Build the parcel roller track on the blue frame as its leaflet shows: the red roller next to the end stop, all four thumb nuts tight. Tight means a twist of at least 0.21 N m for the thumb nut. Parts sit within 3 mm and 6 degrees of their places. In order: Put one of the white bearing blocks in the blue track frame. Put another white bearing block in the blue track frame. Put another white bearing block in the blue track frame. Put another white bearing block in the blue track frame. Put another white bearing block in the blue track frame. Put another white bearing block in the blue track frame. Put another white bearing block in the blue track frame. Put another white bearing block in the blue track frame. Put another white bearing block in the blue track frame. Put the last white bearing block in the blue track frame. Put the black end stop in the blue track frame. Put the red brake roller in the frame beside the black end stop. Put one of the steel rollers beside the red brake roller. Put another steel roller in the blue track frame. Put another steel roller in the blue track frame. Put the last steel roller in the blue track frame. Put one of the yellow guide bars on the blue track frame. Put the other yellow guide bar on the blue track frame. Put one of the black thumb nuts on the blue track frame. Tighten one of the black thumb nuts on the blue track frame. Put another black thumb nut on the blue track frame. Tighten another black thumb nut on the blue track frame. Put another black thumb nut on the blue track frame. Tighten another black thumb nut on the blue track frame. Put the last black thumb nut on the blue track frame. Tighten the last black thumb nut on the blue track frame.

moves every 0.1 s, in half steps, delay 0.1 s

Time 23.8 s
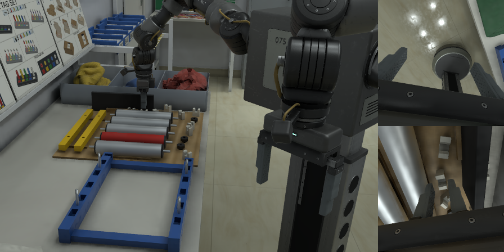C523 R457658675499600500500500600024e497540668 L543592402500600500432500573110e603510416

R500536502
R500522502
hold
hold
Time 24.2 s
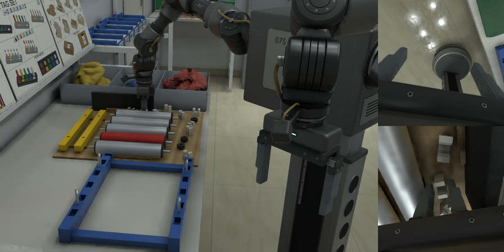C523 R457665675500600500500500600024e494544667 L543592402500600500432500573110e603510416

hold
hold
R500500500500500500476
hold
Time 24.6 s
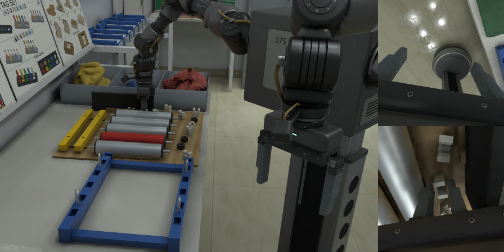C523 R457665675500600500500500600024e494544667 L543592402500600500432500573110e603510416

hold
hold
hold
hold
Re507506505
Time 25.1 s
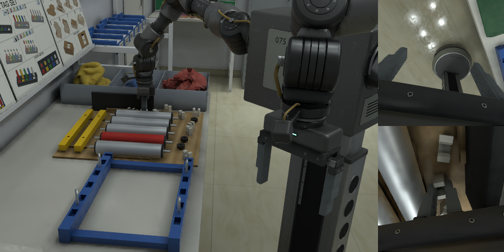C523 R457665675500600500500500600015e494544667 L543592402500600500432500573110e603510416

Re516514512
Re520520515
Re525522517
Re522524515
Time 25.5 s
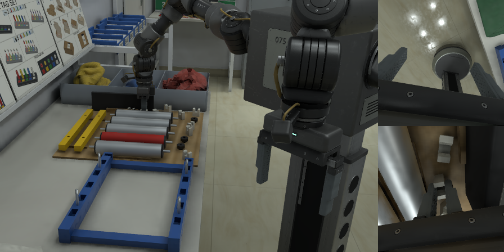C523 R457665675500600500500500600015e496546669 L543592402500600500432500573110e603510416

Re522526515
Re520526513
R500496500e522526513
R502474500e524506511
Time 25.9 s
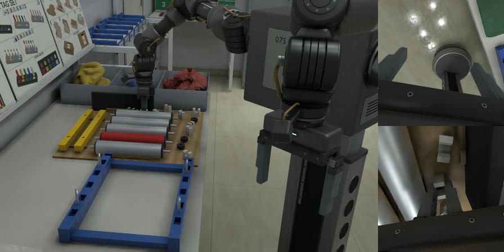C523 R457665675500600500500500600015e501551672 L543592402500600500432500573110e603510416

R500448498e525484508
R496424488e523466505
R490416473500498498500e516468502
R480432444500488498500e497474494
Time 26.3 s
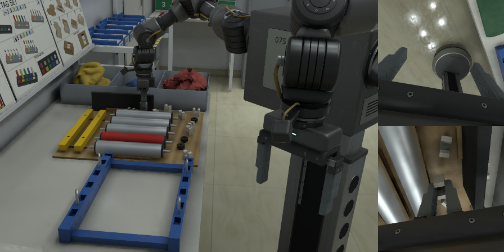C523 R457655673499600500500500600015e506549674 L543591402500600500432500573110e603510416

R470456417500480498500e474490488
R461480398500474498500
R456488389500474500500
R456494387500474500500
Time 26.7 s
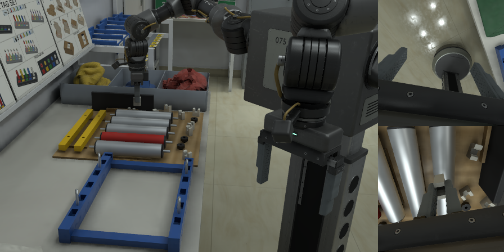C523 R451646657500600500487500599015e503546672 L543591402500600500432500573110e603510416

R456494387500476500500
R458494387500476500500
R458494387500476500500
R458494387498474500500
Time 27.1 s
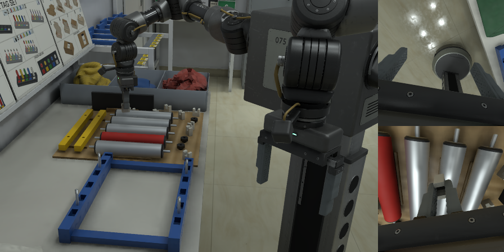C523 R442645635500600501470499596015e490550666 L543592402500600500432500573110e603510416

R458494389500474500500
R460494387500474500500
R464494392500478500500
R477496421500484500500
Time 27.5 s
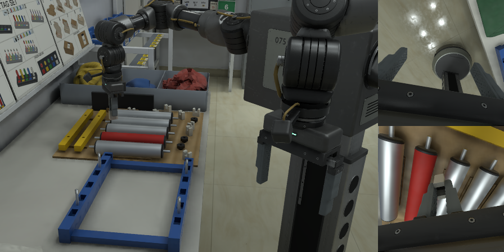C523 R434644613500600500454500589015e476558656 L543592402500600500432500573110e603510416

R488498455500490500500
R495498480e490506487
R496498486498496500500e493502491
R496498486500496500500e490490489 Le500498500
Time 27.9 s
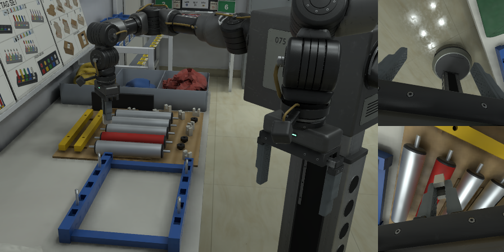C523 R431643604500600500448500586015e469563649 L543591402500600500432500573110e603510416

R495498482500496500500e488492490
R495496479500496500500e488492488
R495496479500496500500e488494486
R495498482500496500500e488494486 Le500498502
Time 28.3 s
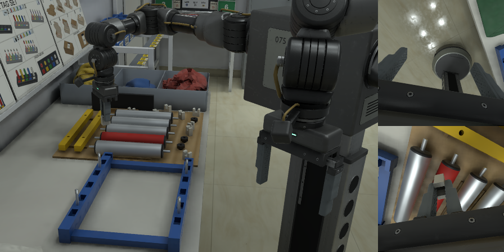C523 R431643601500600500446500584015e467562647 L543592402500600500432500573110e603510416

R496500484500496500500
R495498482500496500500
R495498482500496500500
R495498479500494500500
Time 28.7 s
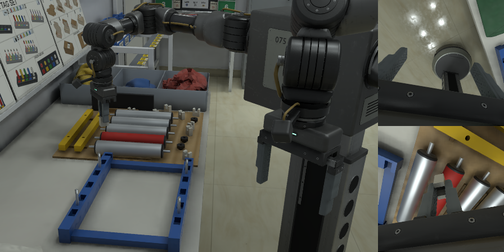C523 R430643597500600500444500583015e465561644 L543591402500600500432500573110e603509416

R488496447500488500500
R483494411500480500500e454484430 Le500502500
R479494384500474500500e444472407
R481492380500474500500e449456396
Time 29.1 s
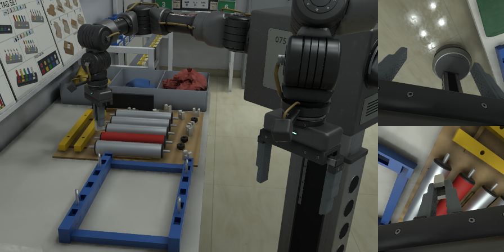C523 R427642585500600500436500577015e460560636 L543591403500600500432500573110e603509416

R485492381500474500500e454454391
R490490384500474502500e462462392
R493490384500474502500e470470391
R495494381500474500500
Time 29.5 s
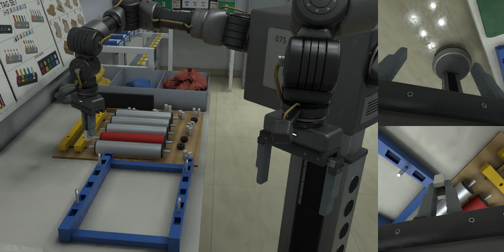C523 R424641562500600501423500564015e450552615 L543592402500600500432500573110e603509416

R499490381498472500500
R503490380498472500500
R507492380500472500500
R511494381500474500500
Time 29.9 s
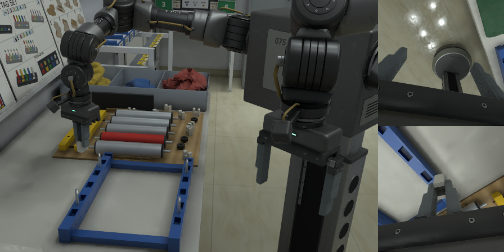C523 R424639535500600501412500547015e446549588 L543592402500600500432500573110e603510416

R511492379500472500500
R511492381498472500500
R511492381498472500500
R512492383500474500500
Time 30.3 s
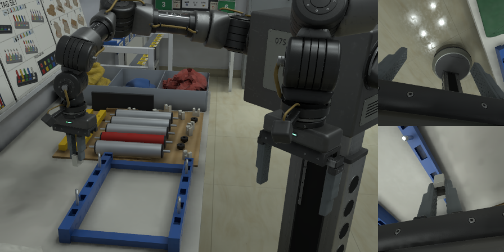C523 R427638515501600500405500531015e448548570 L543592402500600500432500573110e603510416

R512494387500474502500
R511500393500474502500
R508514416498478502500
R505528439498486500500
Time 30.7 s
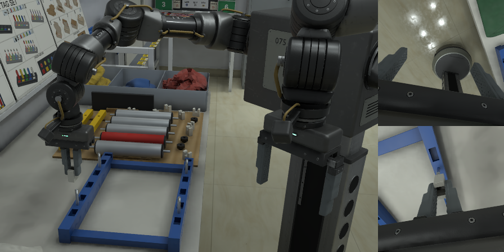C523 R429637493500600501401500514015e455549547 L543592402500600500432500573110e603510416

R503552465498492500500
R501570480
R499570492
R499556496
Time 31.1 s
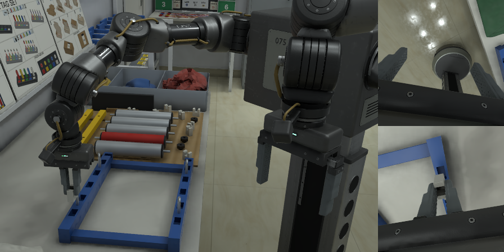C523 R430648486500600500400500509015e460557536 L543592402500600500432500573110e603510416

R500532500
R502514500
hold
R500500502
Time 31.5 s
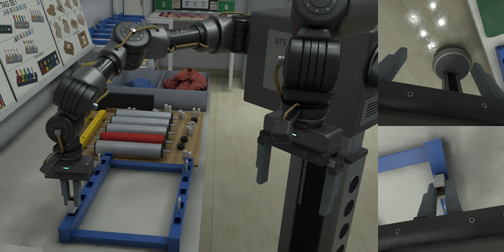C523 R430654485500600500400500509015e461562535 L543592402500600500432500573110e603510416

hold
hold
hold
R501506504498500500500
R501512506496502501500
